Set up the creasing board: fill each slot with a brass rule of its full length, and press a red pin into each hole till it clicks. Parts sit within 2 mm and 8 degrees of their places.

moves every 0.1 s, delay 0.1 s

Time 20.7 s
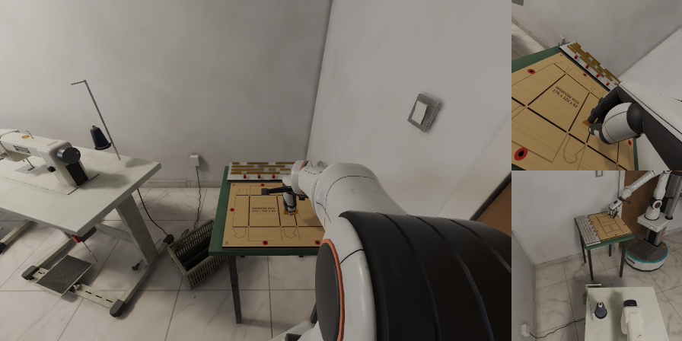C536 R531645386507600501500499600000t521558676i534576678m509576677r485561579l469559572e522534260 E477536

R498511493
R500512498
R500510500
R500507501
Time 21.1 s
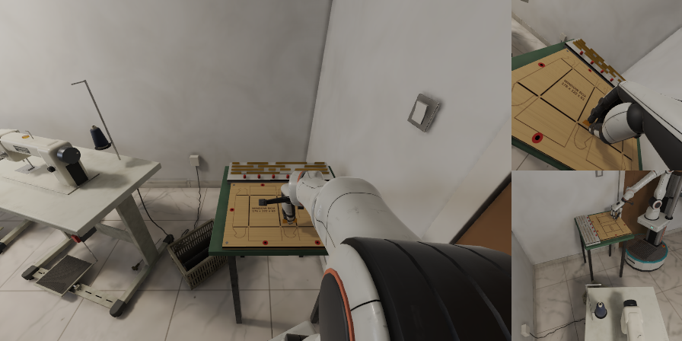C536 R530650383507600500500500600000t521558676i534576678m509576677r485561579l469559572e522534260 E477536

hold
hold
hold
hold
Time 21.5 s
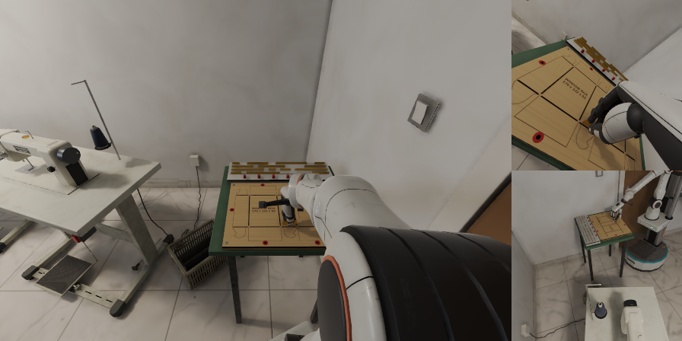C536 R530652383507600499500501600000t521558676i534576678m509576677r485561579l469559572e522534262 E477536

hold
R501500501t501517494i498491496
hold
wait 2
R500501500
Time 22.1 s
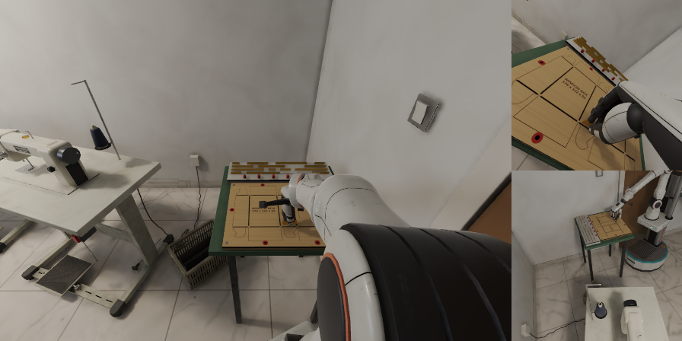C536 R531652383507600499500501600000t521558676i534575678m509576677r485561579l469559572e522534262 E477536

R500503500
R499505500
R499505500500499500500
R500504500
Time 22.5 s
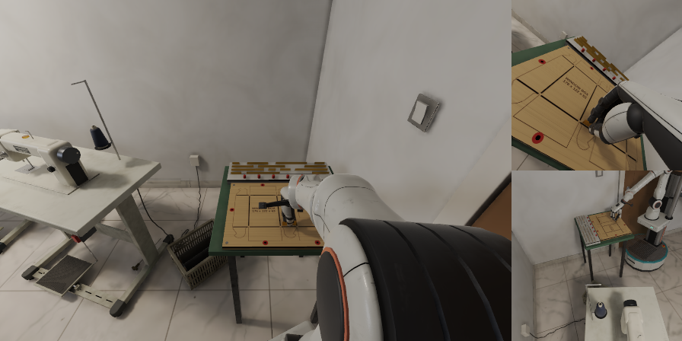C536 R530653384507600499500501600000t521558676i534575678m509576677r485561579l469559572e523534263 E477536

R501502499
R500501499
R499500499
R499501498
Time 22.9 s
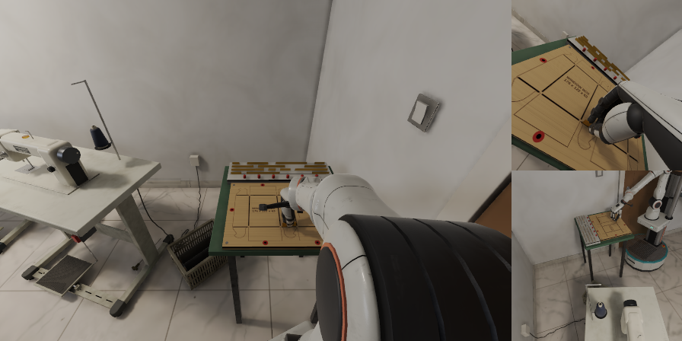C536 R530655383507600499499501600000t521558676i534575678m509576677r485561579l469559572e523533264 E477536

hold
R500501500500500501500
R501502500500500503500
R502504499499500505500
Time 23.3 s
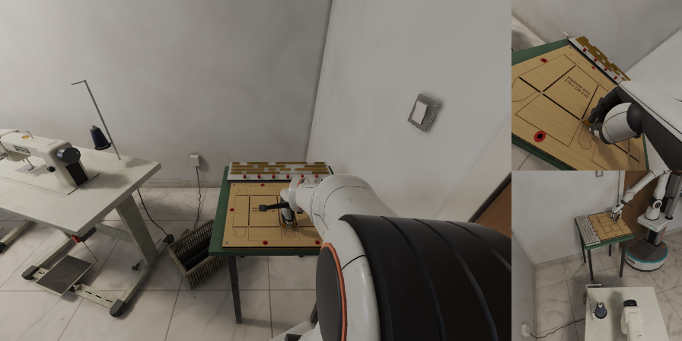C536 R530655383506600500499500600000t521558676i534575678m509576677r485561579l469559572e523533264 E477536

R503505500500500506500
R503505501500500505500
R502504500
R501502500
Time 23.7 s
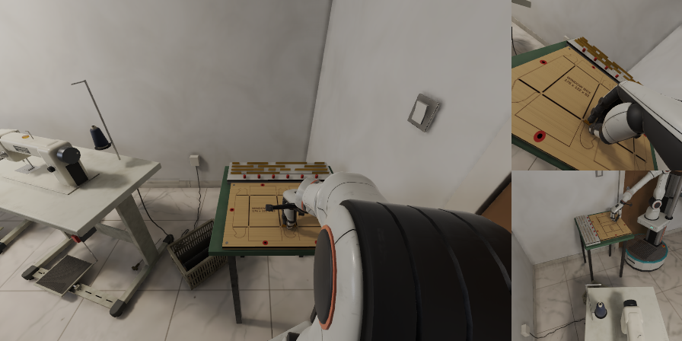C536 R531657383499600499499501600000t521558676i534575678m509576677r485561579l469559572e523533267 E477536

hold
hold
R500500500
hold
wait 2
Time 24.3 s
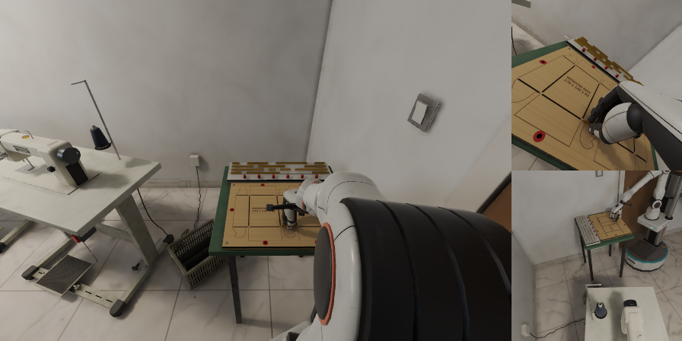C536 R531657383499600499499501600000t521558676i534575678m509576677r485561579l469559572e523533267 E477536

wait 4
Rt501513496i498494498m500494497
Rt500504499i499498499m500498499r501500500l499500500
Rt500499500i500501500m500501500
Rt500499500m500501500
Rt500498500i500501500m500502500
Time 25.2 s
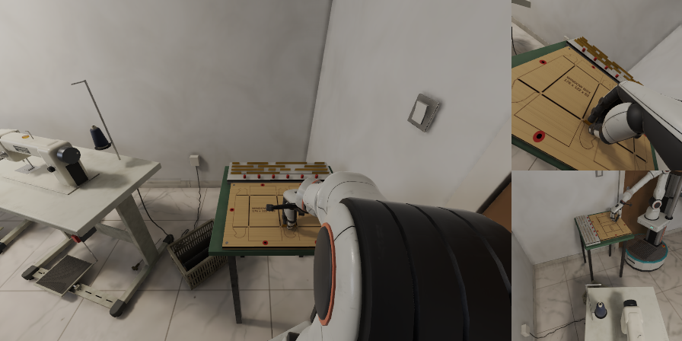C536 R531657384499600499499501600000t521557677i533577678m509577678r486561579l468559572e523533267 E477536

Rt500497500i500502500m500502500
Rt500497500i500503500m500503500
Rt500496500m500501500r499500500l501500500
R500499499i500501500
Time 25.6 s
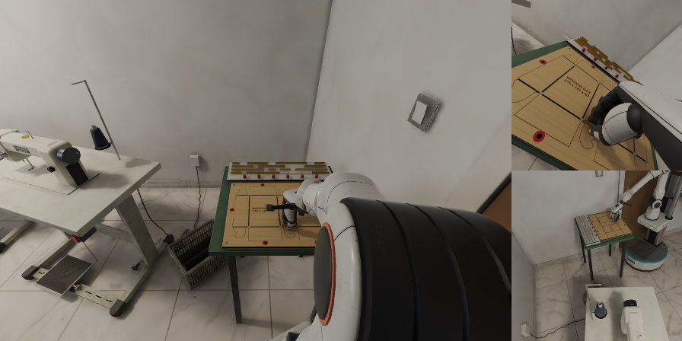C536 R531657384499600499499501600003t521555676i534579678m509579678r486561579l468559572e523533267 E477536

R500496499t500497500i500499500
R500491500i500499500r500499501l501499501
R500482500i500500499r500499502l501499502
R500476500t500501500i500501500m500501500r500497509l501498508
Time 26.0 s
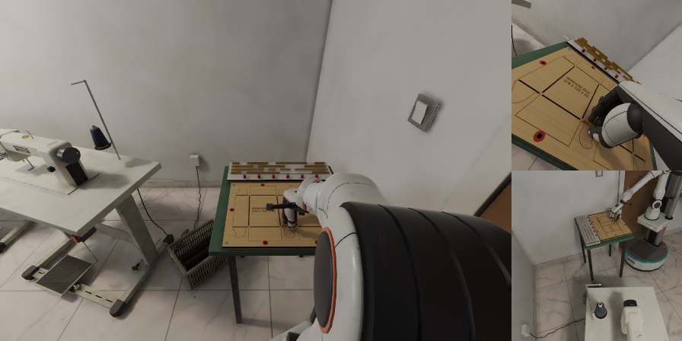C536 R531656383499600499499501600006t521552676i534579678m509580678r486561580l468559572e522533266 E477536

R500478506r500498506l501498504
R501487514r500499504l501498507
R502494528r500500503l501499505
R503498541l501499505
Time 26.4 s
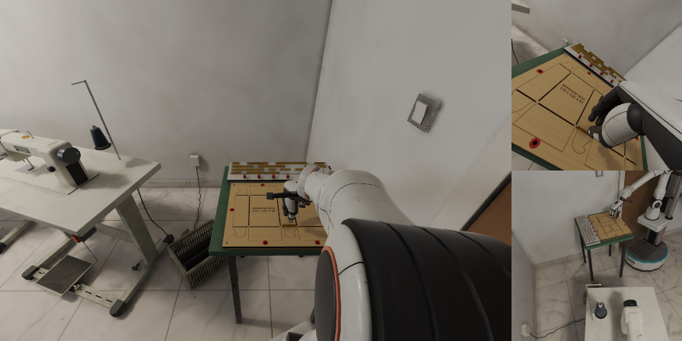C536 R531647388499600499499501600007t521553676i534580678m509581678r486558587l469556580e523533267 E477536

R504499550r500500503
R504499554r500500503l501500502
R504499553t501500500r500500503
R504499554501501501500
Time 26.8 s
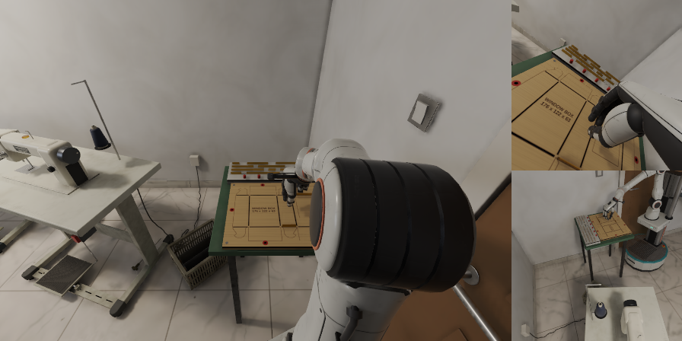C536 R532647407499600498499502600007t521553676i534580678m509581678r486558591l470555584e525534284 E477536

R504499554r500499502
R504499554
R504498555
R504498556
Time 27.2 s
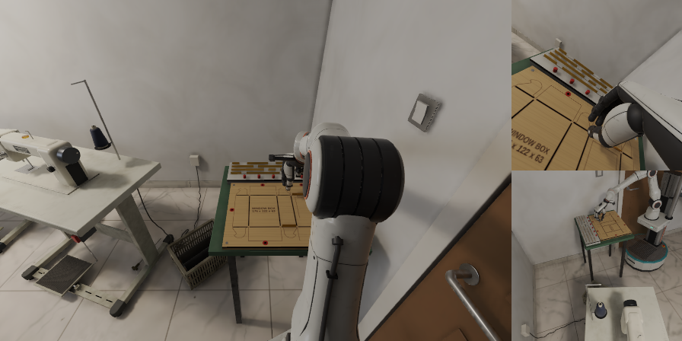C536 R535647433498600497500503600007t522553676i534580678m509581678r486557594l470556585e529543310 E477536

R504498556
R504499554
R504499551502500499500
R503499544
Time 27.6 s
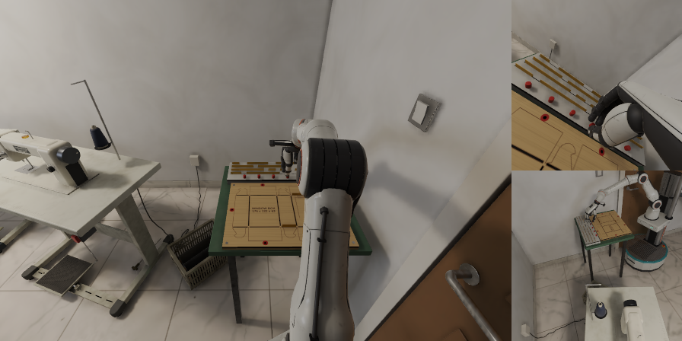C536 R536647458498600496500504600007t522553676i534580678m509581678r486557594l470556585e531556329 E477536

R502502532502500500500
R501506519
R501510508
R501512502
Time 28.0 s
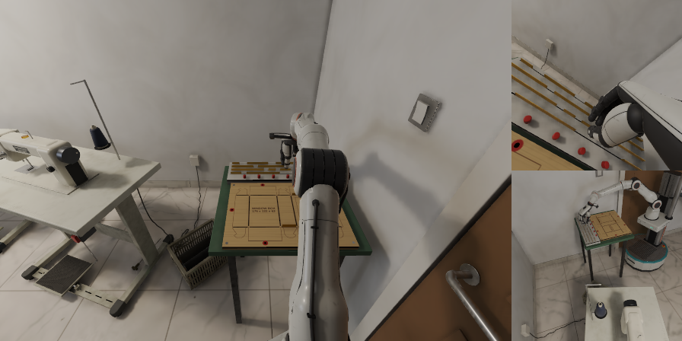C536 R537649470498600497499503600007t522553676i534580678m509581678r486557594l470556585e531565337 E477536

R500512500
R500510499
R500507499
R500505499
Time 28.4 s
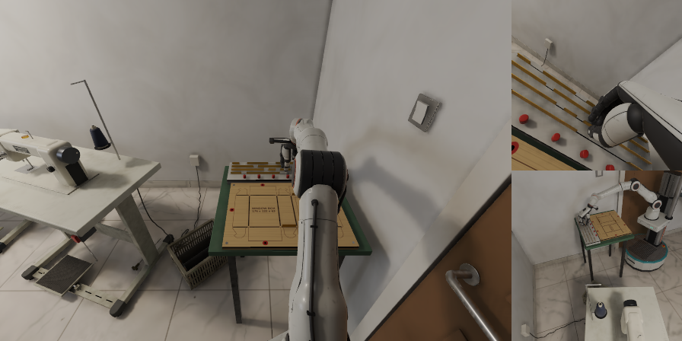C536 R537655470498600498500502600007t522553676i534580678m509581678r486557594l470556585e532566338 E477536

hold
hold
Rt500504500i500496500m500496500
hold
R500502498t500504500i500495500m500495500
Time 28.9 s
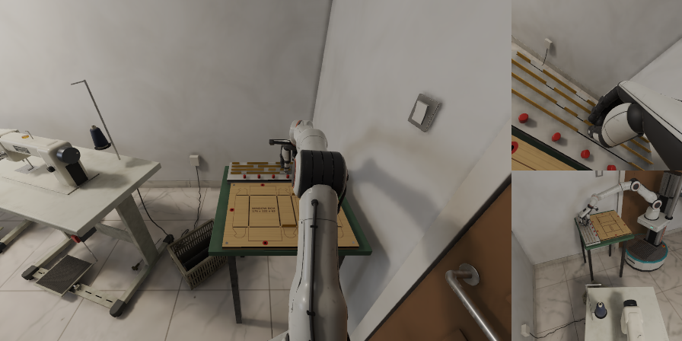C536 R537655471498600498500502600003t522554676i534578678m509578678r486557594l470556585e532566338 E477536

Rt500504500i500496500m500496500
Rt500503499i500499499m500499499r500500499l500500499
Rt501511496i499496498m500496497r500501496l500500497
Rt501517494i498493497m499493496r500500496l501500496
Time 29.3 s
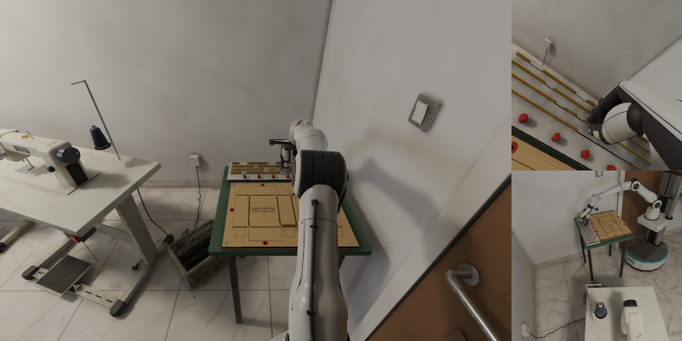C536 R537655471498600498500502600000t522556677i534576678m509576678r486557593l470556584e532566338 E477536

Rt501517493i498492497r500500496l501501496
Rt501517494i498492497m499492497r500500496l501501496
Rt502517494r500500496l501501496
R500499498i498492497m500492496r500501496l500501497
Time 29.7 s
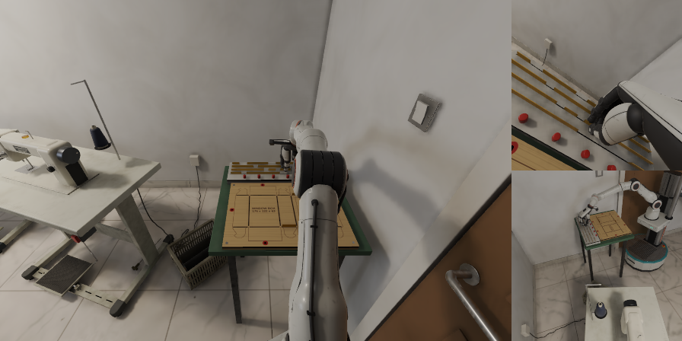C536 R537655471498600498500502600000t521557676i534575678m509576677r486557588l470556580e532566338 E477536

R500494498r500501496l500501497
R500486499
R500477499r499501496l500501497
R498476496
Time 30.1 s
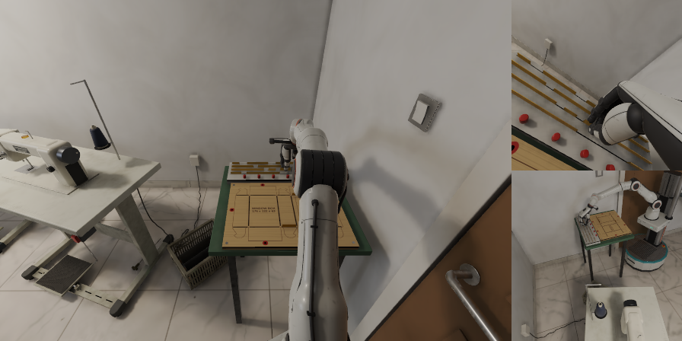C536 R537653470498600498500502600000t522557676i534575678m509575677r486558583l470558576e531565338 E477536

R495482491
R490490482r500502498l500501498
R484495472500500499500
R478498464
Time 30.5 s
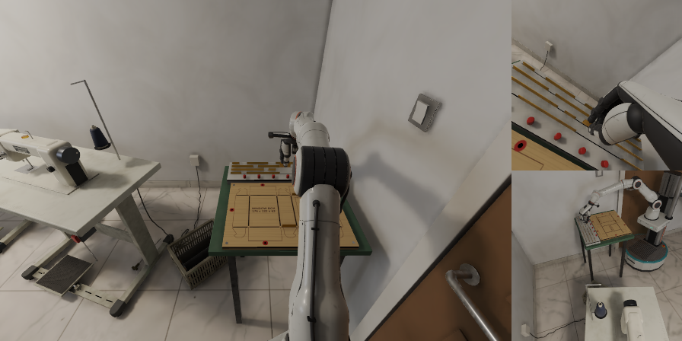C536 R535645466498600498500502600000t522557676i534575678m509575677r486559580l469559573e530560333 E477536

R474499459500500498500
R474499456
R473499456499500499500
R473500456499500499500
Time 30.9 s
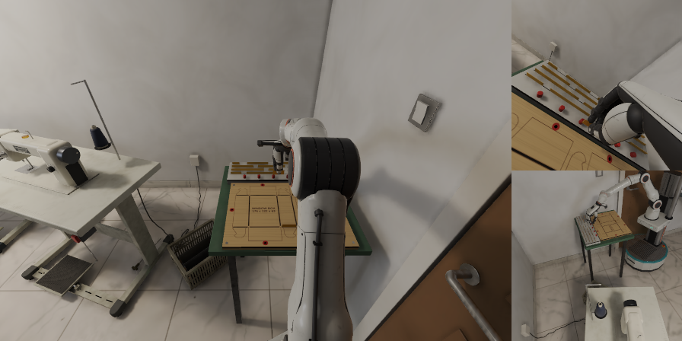C536 R525645450501600499500501600000t522557676i534575678m509575677r486560579l469559572e525547318 E477536

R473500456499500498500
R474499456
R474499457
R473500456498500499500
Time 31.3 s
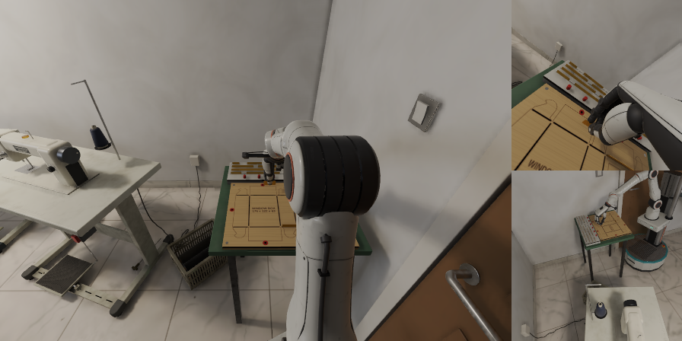C536 R512645429503600500500500600000t522557676i534575678m509575677r486560579l469559572e521538298 E477536

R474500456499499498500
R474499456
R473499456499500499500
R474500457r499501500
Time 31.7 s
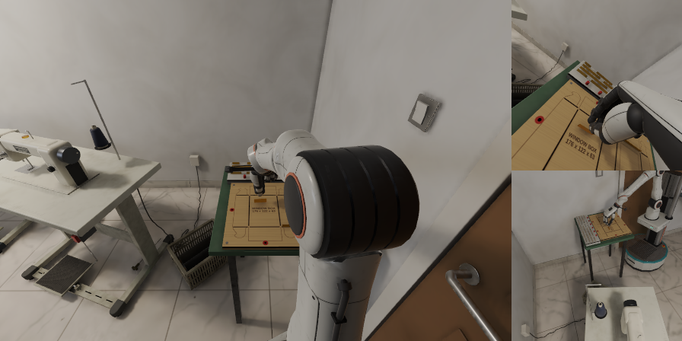C536 R501645409505600501500499600000t522561675i533574677m509573676r486560579l469559572e521534283 E477536

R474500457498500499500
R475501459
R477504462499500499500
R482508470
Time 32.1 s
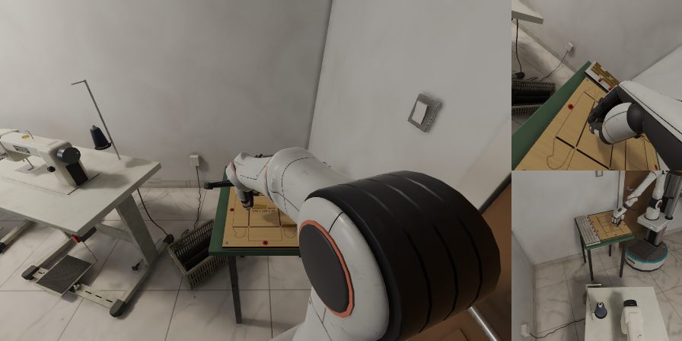C536 R493647390507600501499500600000t522561675i533574677m509573676r485561579l469559572e526535270 E477536

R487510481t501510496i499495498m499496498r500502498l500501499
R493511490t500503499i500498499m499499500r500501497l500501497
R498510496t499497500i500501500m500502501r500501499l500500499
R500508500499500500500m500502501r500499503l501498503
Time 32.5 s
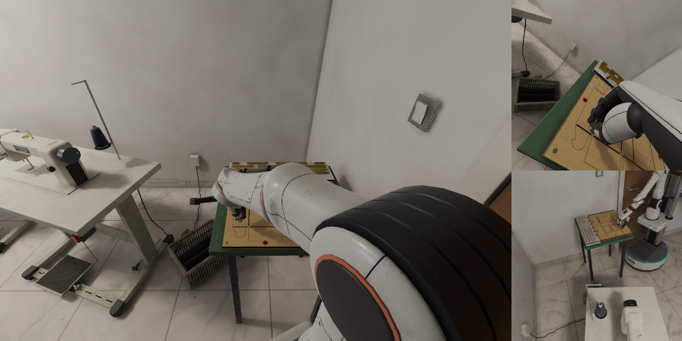C536 R488651381508600500499500600000t522561675i534574677m509573676r485562578l468560571e528535267 E477536

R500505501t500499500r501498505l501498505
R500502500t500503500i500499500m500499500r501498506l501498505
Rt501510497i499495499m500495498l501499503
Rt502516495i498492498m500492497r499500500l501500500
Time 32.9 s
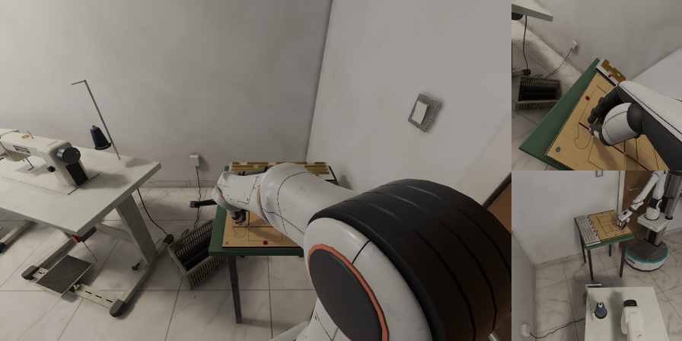C536 R488653381508600499499501600000t521560675i533575677m509575677r487559584l469558575e527535268 E477536

Rt502511496i498494498m500495497r499501496l501501497
Rt501503499i500498499m500499499
R501497500t501502499i500499499r500500499l500500499
R501491500t500497500i500503500m499503500r500499502l500500503
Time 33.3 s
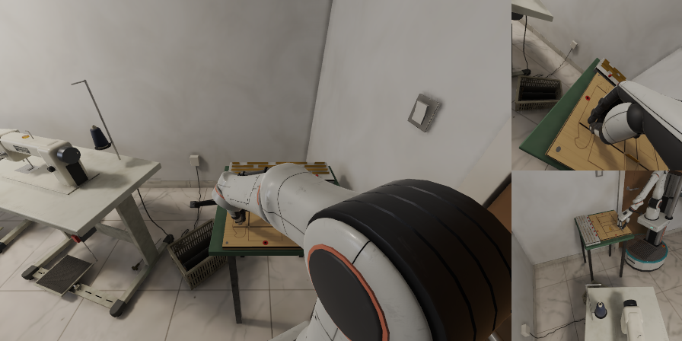C536 R488653381508600499499501600000t522561675i533574677m509574677r486560581l469558573e527535268 E477536

R500487500t499493501i500506501m500506501r500498509l500498505
R500487499t500492502i500506501m500506501r500498506l501497509
R502490502l501498507
R506495507r500500503l501499506
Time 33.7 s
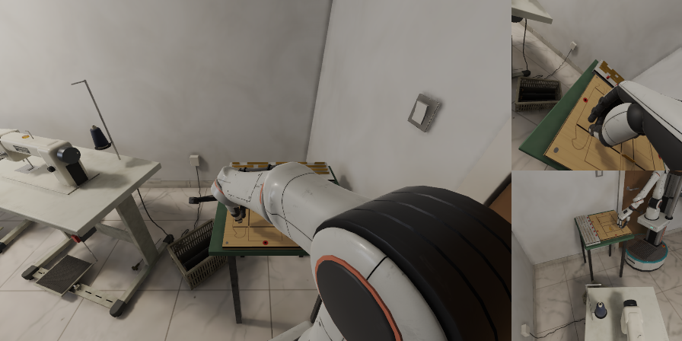C536 R488648381508600500499500600005t521554676i533580678m509580678r486558588l469556581e528535266 E477536

R511499516r500500503
R517499527500500501500r500500503
R522499535r500500503
R525499540500500501500
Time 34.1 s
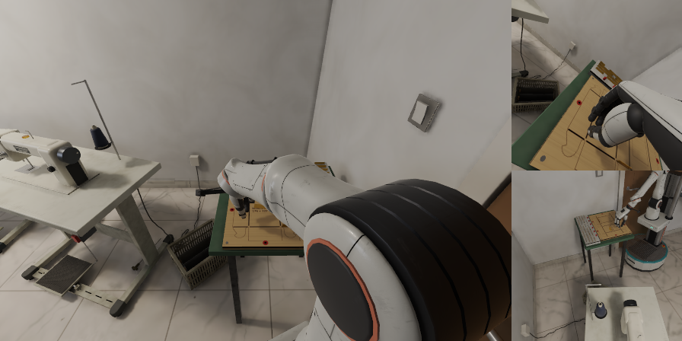C536 R492648388507600499499501600007t522552677i533581678m509581678r486558591l470555585e527535270 E477536

R526499543
R527499543501500501500
R527499542501500502500
R527498542
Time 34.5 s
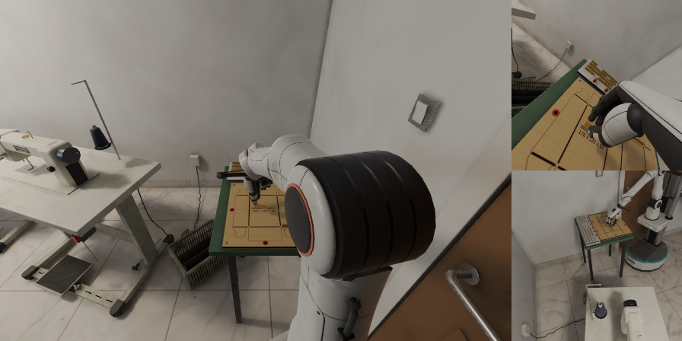C536 R503648406505600498499502600007t522552677i533581678m509581678r486558593l470555585e524536284 E477536

R527498543
R527499543501501501500
R527499542
R527498542502500501500
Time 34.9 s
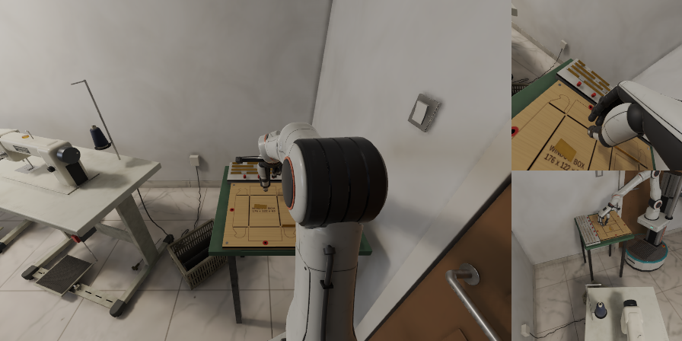C536 R513646430503600497500503600007t522552677i533581678m509581678r486558593l470555585e522541306 E477536

R526498542502500501500
R527499542
R527499543501500501500
R526498543501500502500
